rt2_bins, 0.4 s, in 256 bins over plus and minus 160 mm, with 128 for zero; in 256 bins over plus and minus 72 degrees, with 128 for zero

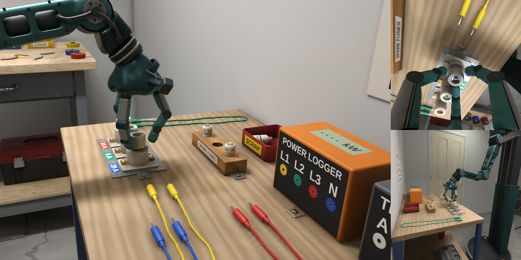R 515 115 65, 0 0 -100, -100 -6 0, 43, tips 0 -29 153, 26 15 152, -26 15 153. Base. Camera 502 -589 347, 17 92 -36, 98 -17 3

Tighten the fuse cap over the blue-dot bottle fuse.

0 128 128 128 128 128 129 197 128 133 128 125 126 128 133 126 129 128 128 128
